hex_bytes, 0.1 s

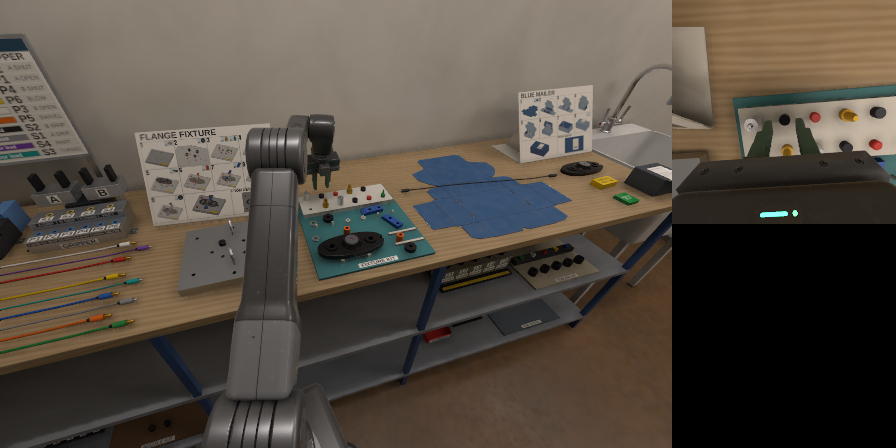R -53 546 882, -6 98 19, 96 0 29, 32. Camera 627, 0 64 77, 100 0 0

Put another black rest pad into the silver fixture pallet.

7FE804812800800800B48
